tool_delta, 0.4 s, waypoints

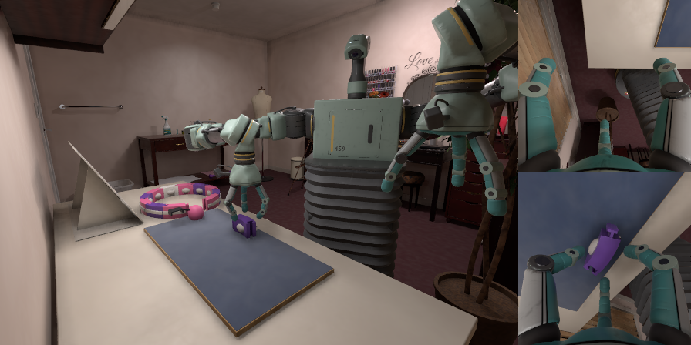R -43 282 704, 0 100 0, 78 0 63, 64, tips 0 -40 147, 35 20 147, -34 20 146. L 298 124 399, 0 100 0, -94 0 35, 142, tips 0 82 147, 71 -41 147, -71 -41 147. Base. Camera 356, 0 22 97, 100 2 0

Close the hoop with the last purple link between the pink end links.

R500500518500500500491t500508500i493496500m506496501 L500500500500500500500 B501500500
